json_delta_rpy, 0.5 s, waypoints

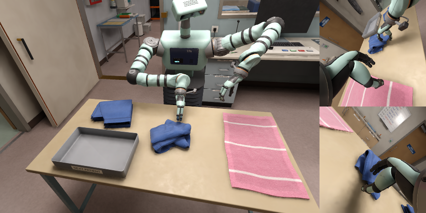R 563 22 48, 30 -1 -95, 95 -2 30, 43, tips 13 10 105, 18 66 105, 3 66 106. L 501 244 154, 0 -1 -100, -71 71 -1, 48, tips 12 -9 104, 18 -70 105, 4 -70 105. Base. Camera 1270 76 653, -78 -18 -60, -19 98 -5

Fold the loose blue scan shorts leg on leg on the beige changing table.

{"right": {"position": {"x": 34.2, "y": 1.5, "z": 1.6}, "rotation": {"roll": 0.3, "pitch": 7.9, "yaw": 12.0}, "grip": 0.32, "thumb": {"thumb_x": 0.0, "thumb_y": 8.0, "thumb_z": -1.0}, "index": {"index_x": 0.0, "index_y": -6.7, "index_z": -0.5}, "middle": {"middle_x": 0.0, "middle_y": -4.2, "middle_z": -0.5}}, "left": {"position": {"x": 0.0, "y": 0.1, "z": 0.2}, "thumb": {"thumb_x": 0.1, "thumb_y": 0.2, "thumb_z": 0.0}, "index": {"index_x": 0.0, "index_y": -0.5, "index_z": -0.2}, "middle": {"middle_x": 0.0, "middle_y": -0.2, "middle_z": 0.0}}}
